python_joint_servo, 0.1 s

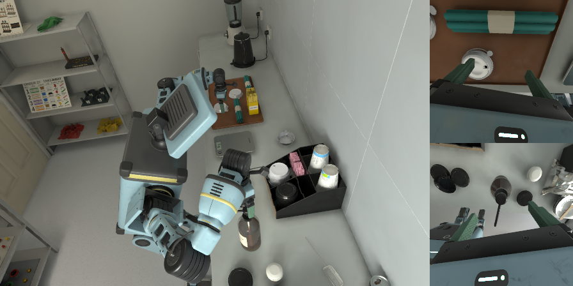R joints 159 57 -100 113 -56 106 38, 376 -280 309, 0 -1 -100, 35 -94 1, 110. L joints 113 96 -86 100 90 -93 -8, 360 596 81, 1 1 -100, -21 -98 -1, 110. Torso joints 436. Base. Camera 368 -860 1165, -6 72 -69, 99 -7 -15
right.servo_j([2.775, 0.988, -1.752, 1.964, -0.978, 1.856, 0.664])
right.gripper.move(0.110)
left.servo_j([1.969, 1.674, -1.509, 1.744, 1.574, -1.614, -0.140])
left.gripper.move(0.110)
torso.move(0.436)
base.move(0.000, 0.000, 0.000)

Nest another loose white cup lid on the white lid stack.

right.servo_j([2.777, 0.987, -1.751, 1.963, -0.977, 1.859, 0.664])
left.servo_j([2.031, 1.717, -1.574, 1.634, 1.560, -1.614, -0.115])
torso.move(0.435)
